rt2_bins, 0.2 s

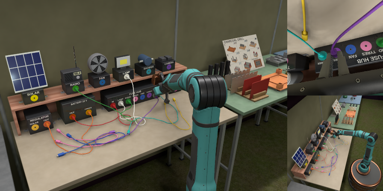R 774 -46 76, 72 17 -68, -23 97 0, 12. Base. Camera -638 446 819, 86 -25 -45, -28 -96 -1

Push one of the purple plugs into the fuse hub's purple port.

0 145 129 118 128 127 130 254 128 128 128
